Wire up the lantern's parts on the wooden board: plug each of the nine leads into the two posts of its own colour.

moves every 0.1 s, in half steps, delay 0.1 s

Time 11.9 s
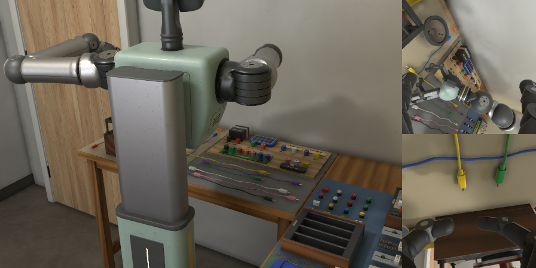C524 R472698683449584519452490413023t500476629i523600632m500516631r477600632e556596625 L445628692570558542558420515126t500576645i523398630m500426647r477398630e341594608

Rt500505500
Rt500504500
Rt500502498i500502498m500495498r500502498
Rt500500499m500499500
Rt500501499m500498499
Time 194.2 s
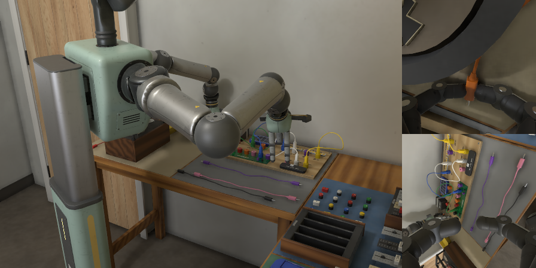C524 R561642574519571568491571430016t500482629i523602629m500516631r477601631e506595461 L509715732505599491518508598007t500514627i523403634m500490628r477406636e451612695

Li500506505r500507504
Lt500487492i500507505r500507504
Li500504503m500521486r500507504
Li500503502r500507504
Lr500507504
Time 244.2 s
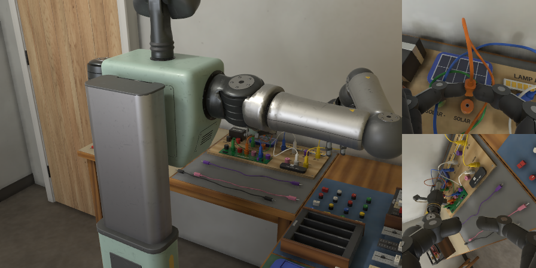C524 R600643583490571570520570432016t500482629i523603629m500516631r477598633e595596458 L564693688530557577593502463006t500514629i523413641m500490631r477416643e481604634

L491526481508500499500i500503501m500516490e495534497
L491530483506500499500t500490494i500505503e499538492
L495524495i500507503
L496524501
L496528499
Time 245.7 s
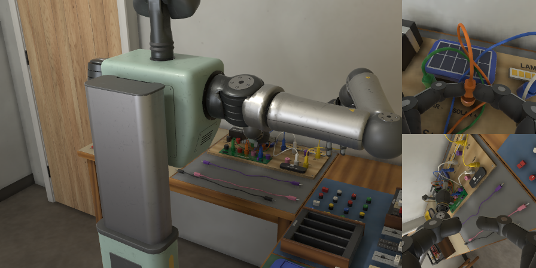C524 R600643583490571570520570432016t500482629i523603629m500516631r477598633e595596458 L564701686530555578593502463009t500514628i523403634m500488630r477405636e480613633

L497496505t500503501i500494495r500492493
Lr500492492
Lt500501500m500500501r500491491
Lt500498500m500501500r500493493
L498500498t500494500m500504500r500497497
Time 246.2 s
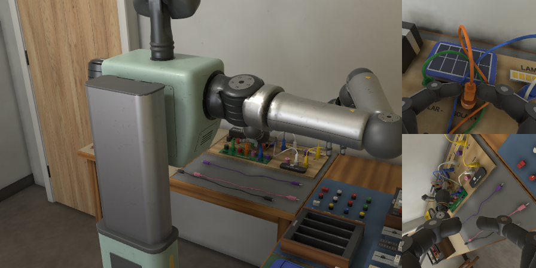C524 R600643583490571570520570432016t500482629i523603629m500516631r477598633e595596458 L564701686530554579593502463014t500517629i523398629m500485631r477398630e480613633

L498502498t500495500m500505500r500499499
L496504499t500501500m500505500
L496506499t500499499m500504498
L495514497t500490494i500504504m500516490r500501500
L495522495t500482488i500506505m500525480r500503503
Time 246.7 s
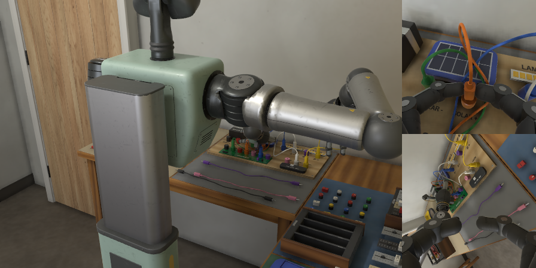C524 R600643582490571570520570432016t500482629i523603629m500516631r477598633e595595458 L564702686530554579593502463007t500514629i523398629m500489630r477400632e480613633

L495526493t500480486i500506505m500528477r500506505
L492530491i500506505m500528478r500506504
L493528493i500506505r500506505e499526492
Li500507505r500505503
Lr500506504
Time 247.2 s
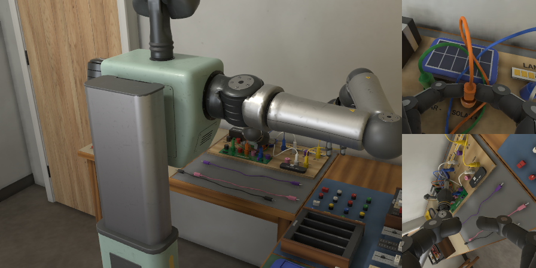C524 R600642582491571570520570432016t500482629i523603629m500516631r477598633e595595459 L564703686530554579593501463006t500513628i523407638m500489629r477409638e480615632

hold
Li500504502r500506503
L493514495t500484490i500501500m500523484r500501500
L496500499t500494496i500492495m500510494r500491494
L498496500t500502500i500487491m500497500r500487491
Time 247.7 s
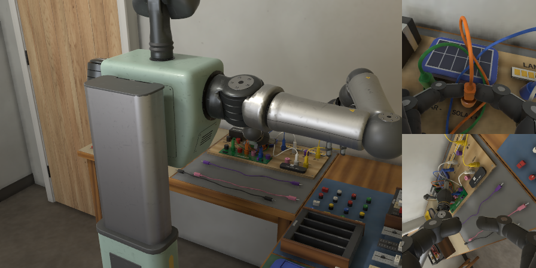C524 R600643583490571570520570432016t500482629i523603629m500516631r477598633e595596459 L564703686530555578593502463007t500513628i523410639m500489629r477413640e480615633

Lt500504501i500489491m500494502r500487490
L495490493t500505501i500495495m500494502r500487489
L491478483t500504501i500496496r500489491
L493458475t500503500i500498498m500499500r500492493
L495436470t500501500r500496496
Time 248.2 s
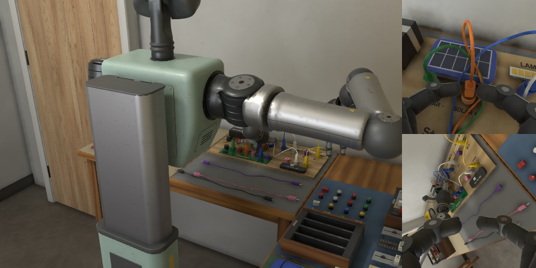C524 R600643583490571570520570432016t500482629i523603629m500516631r477598633e595596458 L563699683530554578593502463017t500518629i523403634m500484631r477394626e478612635

L497420470t500499500r500499499
L499416474t500499500r500501501
L500422480r500503503
L501432482r500504503
L501448486
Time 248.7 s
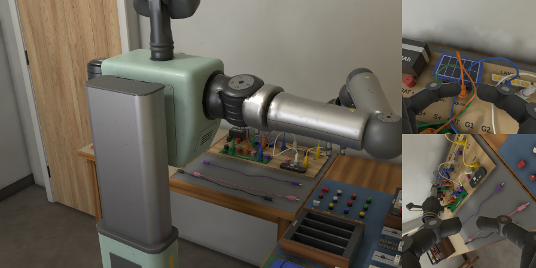C524 R600643583490571570520570432016t500482629i523603629m500516631r477598633e595596458 L563678677531554579593502463017t500518629i523404635m500484631r477396628e476601639

L500466490r500501501
L497482494
hold
L498498498
hold
hold
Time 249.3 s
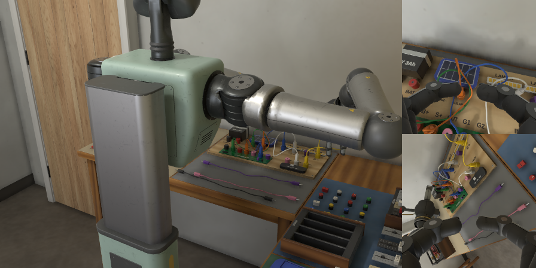C524 R600643583490571570520570432016t500482629i523603629m500516631r477598633e595596458 L564674676530554579593502463017t500518629i523404635m500484631r477397629e476599639

hold
hold
hold
L496500499
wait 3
L497496496
L495496493
L492494491
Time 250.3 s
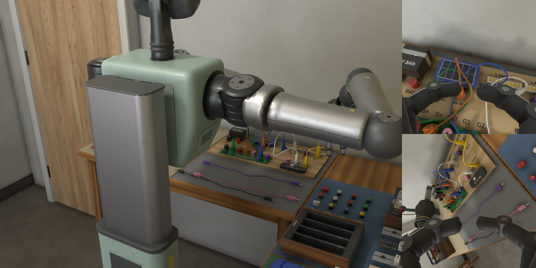C524 R600643583490571570520570432016t500482629i523603629m500516631r477598633e595596458 L563674675530554579593502463017t500518629i523404635m500484631r477397629e476600639

L492494491
L492492491
L492494489
L490494490
L492494489
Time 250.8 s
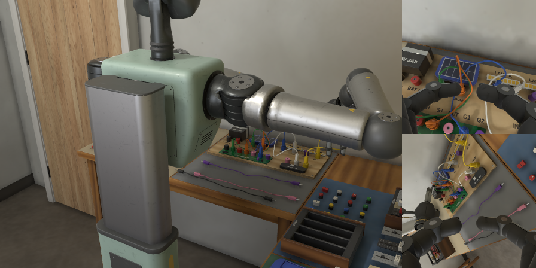C524 R600643583490571570520570432016t500482629i523603629m500516631r477598633e595596458 L562673673530554579593502463017t500518629i523404635m500484631r477397629e476599640

L492494491
L492494489
L490494490
L490494490
L492496491
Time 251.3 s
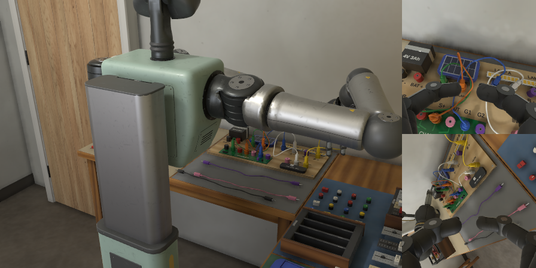C524 R600643583490571570520570432016t500482629i523603629m500516631r477598633e595596458 L560672670530554579593502463017t500518629i523404635m500484631r477397629e475600640

L492496491
L492494489
L490494490
L490494490
L490494490
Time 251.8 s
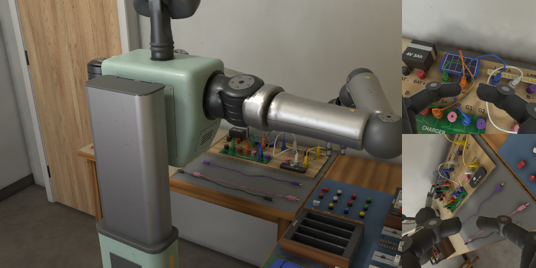C524 R600643583490571570520570432016t500482629i523603629m500516631r477598633e595596458 L559671668530554579593502463017t500518629i523404635m500484631r477397629e475600640

L492494489
L492496491
L490496492
L490494490
L490494490
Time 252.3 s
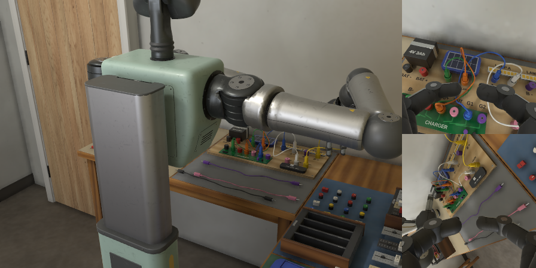C524 R600643583490571570520570432016t500482629i523603629m500516631r477598633e595596458 L557670665531554579593502463017t500518629i523404635m500484631r477397629e475600640

L492494489
L492496489
L492496491
hold
hold
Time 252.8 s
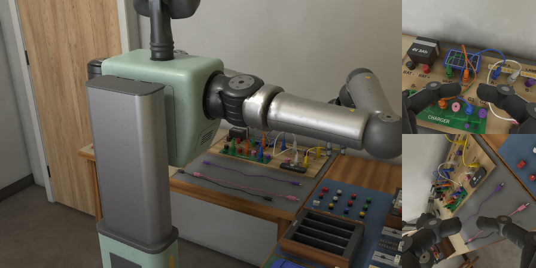C524 R600643583490571570520570432016t500482629i523603629m500516631r477598633e595596458 L556669663531554578593502462017t500518629i523404635m500484631r477397629e475600640

hold
hold
L494490481e526456487
L489484459498500500500e543418468
L480478435492498499500e549400457
L477480417483494495500e542404452
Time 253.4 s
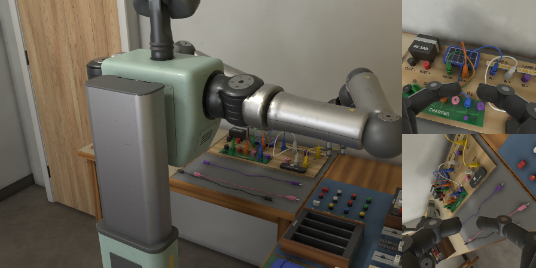C524 R600643583490571570520570431016t500482629i523603629m500516631r477598633e595596458 L554667655531556577593500463017t500518629i523404635m500484631r477397629e482586635

L489494417466490492500e520418466
L506512424447484489500e498444488
L520524429439478487500e487484508
L524530433440476484500
L528532432442472484500
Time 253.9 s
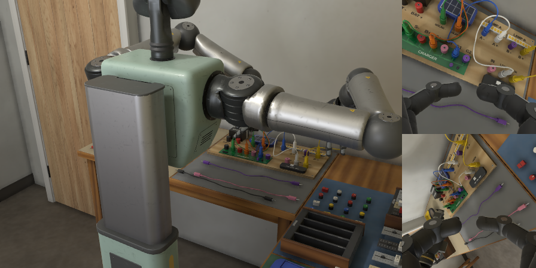C524 R600643583490571570520570432016t500482629i523603629m500516631r477598633e595595459 L556671635528581551596477484017t500518629i523404635m500484631r477397629e482576632

L529530434447466485500
L528532432449462487500
L526534432451460489500
L524536433455458488500
L524536433457458488500
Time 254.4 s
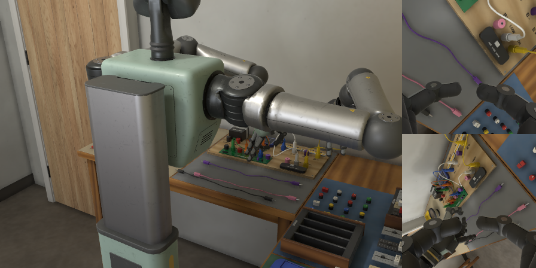C524 R600643582490571570520570432016t500482629i523603629m500516631r477598633e595595458 L564681615526595519590469532017t500518629i523404635m500484631r477397629e483590634

L525534435459458487500
L526536432457458488500
L526538430455460488500e489580498
L525538435455462488500
L525542436453466488500
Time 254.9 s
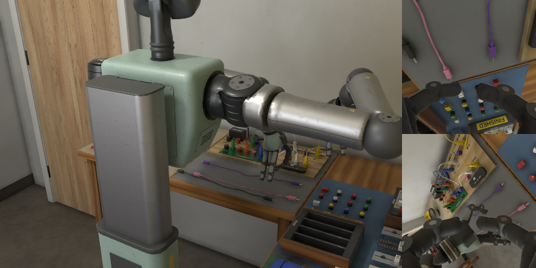C524 R600643583490571570520570432016t500482629i523603629m500516631r477598633e595596458 L572692596534594491566483574017t500518629i523404635m500484631r477397629e481609633

L523546439451470489500
L517554450456476492500
L510558468466484494500
L505550483481492495500
L499536494493498497500
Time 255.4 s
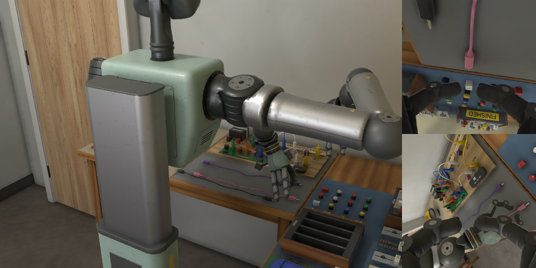C524 R600643583490571570520570432016t500482629i523603629m500516631r477598633e595596458 L577706584544584468549508587017t500518629i523404635m500484631r477397629e476628630

L497516496
hold
hold
L496498501
hold
